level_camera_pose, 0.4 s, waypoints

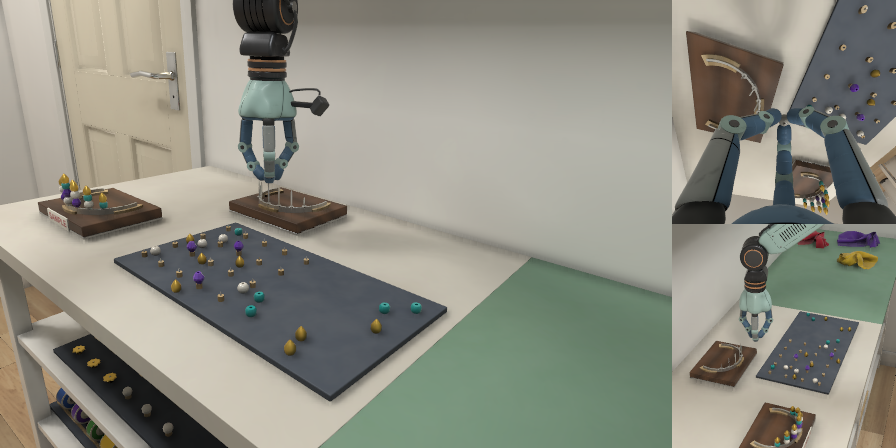R -104 197 764, 0 100 0, -78 1 -62, 9, tips 0 -12 147, 11 6 146, -11 7 146. Base. Camera 303, 1 35 94, 100 -4 0
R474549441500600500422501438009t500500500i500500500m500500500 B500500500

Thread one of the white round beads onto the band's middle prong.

R472551454500600501427501432000t500505498i494497497m506496497
